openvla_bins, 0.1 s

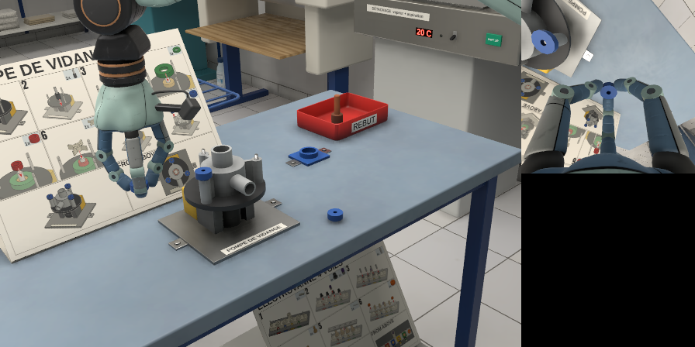R -171 12 849, 5 90 44, -73 33 -60, 20, tips 0 -17 146, 16 9 146, -15 9 146. Base. Camera 514, -5 -90 -44

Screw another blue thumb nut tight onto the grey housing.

137 114 140 126 94 111 9 128 128 128 128 128 128 128 128 128 128 128 128
